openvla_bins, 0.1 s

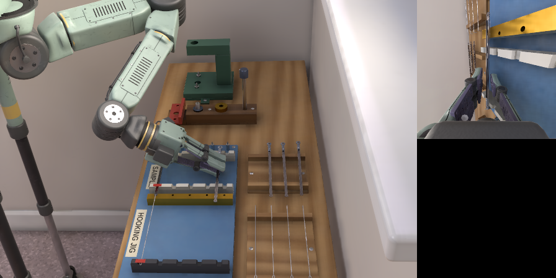R 14 58 1201, 90 39 21, -44 70 56, 16. Camera 785, -6 -81 -59

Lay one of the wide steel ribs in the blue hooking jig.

128 128 128 128 123 135 34
